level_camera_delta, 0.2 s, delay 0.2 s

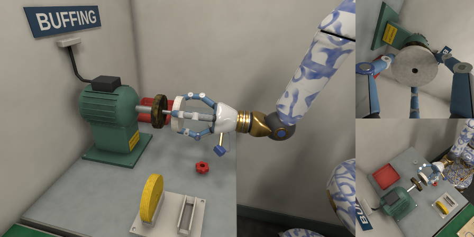R 10 268 476, -97 0 25, 0 -100 0, 92, tips 0 -54 147, 47 27 147, -48 27 146. Base. Camera 427, 0 51 86, 100 0 0

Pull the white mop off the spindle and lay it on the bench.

R533513504494503478485t500523497i470483494m530484494 B500500500
